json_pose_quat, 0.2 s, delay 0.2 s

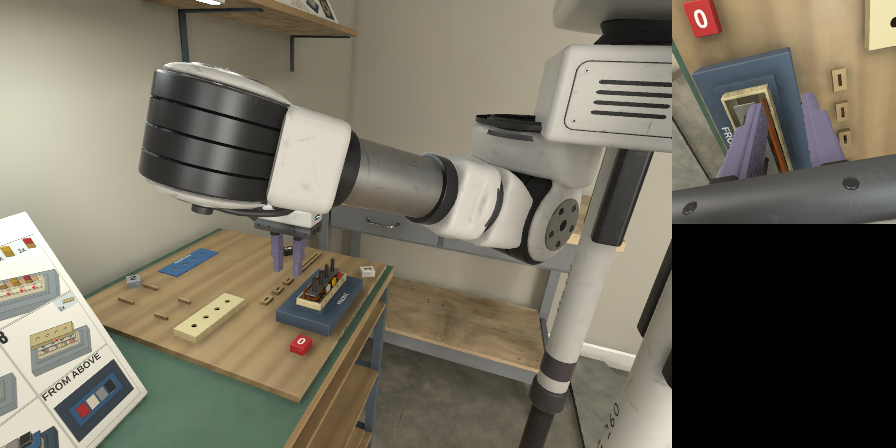R 592 -63 119, 0 0 -100, 100 1 0, 28. Base. Camera 276 495 450, 35 -87 -36, -92 -39 5
{"arm": {"position": [0.592, -0.063, 0.119], "rotation": [0.002, -0.702, -0.712, 0.001], "gripper": 0.028}, "base": [0.000, 0.000, 0.000]}

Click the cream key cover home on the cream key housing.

{"arm": {"position": [0.679, -0.010, 0.091], "rotation": [0.001, -0.712, -0.702, 0.000], "gripper": 0.066}}
